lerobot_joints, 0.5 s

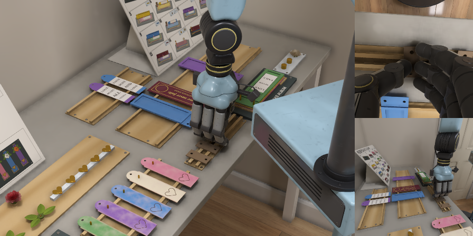R joints -26 30 9 145 -40 7 -50, 364 206 33, 0 0 -100, -55 84 0, 3, tips 0 -15 177, 30 11 179, 0 11 179, -30 10 179. Torso joints 515. Camera -551 719 853, 73 -33 -60, -41 -91 -1
{"j1.pos": -25.8, "j2.pos": 29.7, "j3.pos": 9.0, "j4.pos": 145.4, "j5.pos": -39.6, "j6.pos": 6.9, "j7.pos": -50.2, "grip.pos": 2, "thumb_x.pos": 0.0, "thumb_y.pos": -15.3, "thumb_z.pos": 176.5, "index_x.pos": 30.3, "index_y.pos": 10.8, "index_z.pos": 178.8, "middle_x.pos": 0.0, "middle_y.pos": 10.6, "middle_z.pos": 178.9, "ring_x.pos": -30.3, "ring_y.pos": 10.4, "ring_z.pos": 179.0, "t1.pos": 515.3}

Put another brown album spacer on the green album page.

{"j1.pos": -23.6, "j2.pos": 28.5, "j3.pos": 11.2, "j4.pos": 145.5, "j5.pos": -38.8, "j6.pos": 8.6, "j7.pos": -51.1, "grip.pos": 0, "thumb_x.pos": 0.0, "thumb_y.pos": -7.4, "thumb_z.pos": 172.6, "index_x.pos": 30.3, "index_y.pos": 8.2, "index_z.pos": 176.7, "middle_x.pos": 0.0, "middle_y.pos": 7.1, "middle_z.pos": 176.8, "ring_x.pos": -30.3, "ring_y.pos": 7.0, "ring_z.pos": 177.0, "t1.pos": 515.1}
